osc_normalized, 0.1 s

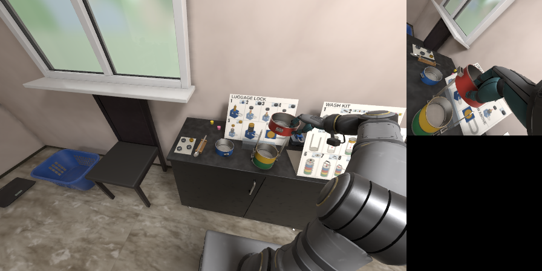R 505 -114 301, 28 22 -93, 74 57 36, 0, tips 14 34 105, 17 47 105, 4 44 104. Base. Head 10 42. Camera 22 173 654, 74 13 -66, 17 -98 0

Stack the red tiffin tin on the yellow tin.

[0.027, 0.028, 0.002, 0.001, -0.001, -0.142, 1.00, 0.000, 0.000, 0.000, 0.000, 0.000, 0.000, 0.000, 0.000, 0.000, 0.000, 0.000, 0.000, 0.000, 0.000]
